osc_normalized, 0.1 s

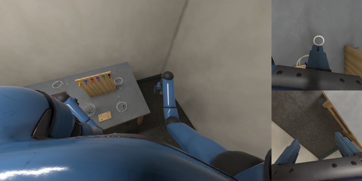R 555 -120 182, 0 0 -100, 0 100 0, 94. L 272 570 157, 6 20 -98, 97 20 10, 3. Base. Camera 98 14 894, 52 11 -85, 20 -98 0

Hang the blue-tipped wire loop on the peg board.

[0.000, 0.000, 0.000, 0.000, 0.000, 0.000, -1.00, 0.077, -0.080, 0.041, 0.090, -0.023, -0.057, 0.99, 0.001, -0.002, 0.001]
